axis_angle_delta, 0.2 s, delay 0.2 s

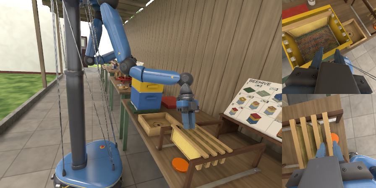R 419 -613 923, -1 -40 -91, -100 1 0, 24. L 399 127 1078, 51 -40 -76, -61 -79 1, 36. Base. Camera -13 -1039 1227, 36 89 -29, 93 -35 9

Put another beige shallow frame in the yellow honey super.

right position: 0.0 0.0 -1.8; gripper: 3.4
left position: 0.0 0.1 0.0
base: 0.0 0.0 0.0
